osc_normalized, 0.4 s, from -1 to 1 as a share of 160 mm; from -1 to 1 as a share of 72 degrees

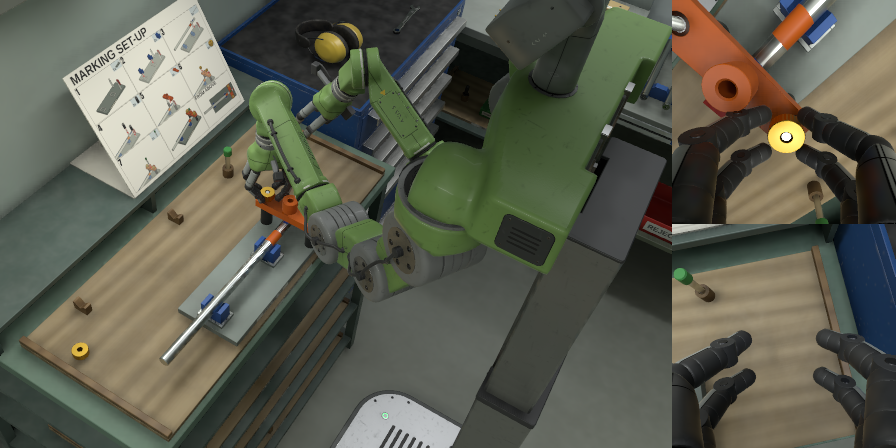R 552 -283 181, 48 -9 -87, -18 -98 0, 52, tips 19 -34 146, 18 35 147, -18 34 146, -18 -34 146. L 534 -74 130, -1 0 -100, 70 71 -1, 20, tips 18 18 147, 18 -18 147, -18 -18 147, -18 19 146. Base. Camera -74 878 1315, 28 -60 -75, -86 -51 10

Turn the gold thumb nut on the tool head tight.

[0.000, 0.000, 0.000, 0.000, 0.000, 0.000, 0.17, 0.000, 0.000, 0.000, 0.000, 0.000, 0.000, 0.000, 0.000, 0.000, 0.000, 0.000, 0.000, 0.002, 0.006, -0.016, -0.006, 0.002, -0.079, 0.88, 0.000, 0.011, 0.001, 0.000, 0.041, -0.001, 0.000, 0.036, 0.000, 0.000, -0.005, -0.001, 0.000, 0.000, 0.000]
